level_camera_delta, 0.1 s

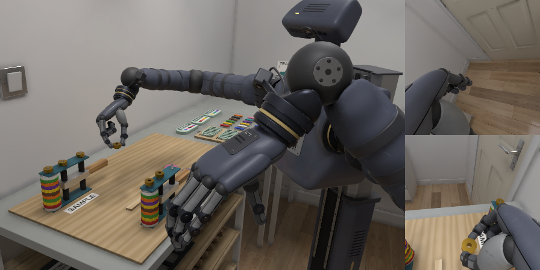R -236 382 937, 29 87 -41, -82 0 -58, 9, tips 15 30 124, 15 65 125, 7 45 63, -10 43 55, -22 42 51. L 33 261 379, 0 100 0, 96 0 29, 96, tips 15 12 123, 21 -106 124, 4 -106 125, -13 -107 122, -28 -104 102. Camera 1423, 1 35 94, 100 -4 0

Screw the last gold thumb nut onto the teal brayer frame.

R555500494500487500491t501512497i502489497m500500500r500499500l500500500 L500500500500500500500
